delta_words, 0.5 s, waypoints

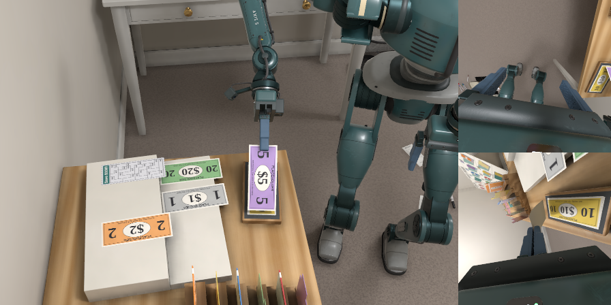R 78 887 799, -3 50 -86, 1 86 50, 2. L 426 791 652, 0 100 0, -98 0 20, 110. Base. Camera 1809, 0 75 66, 100 0 0

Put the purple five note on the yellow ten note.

R right 2 down 49 away 22 tipaway 0 close 2 B500500500
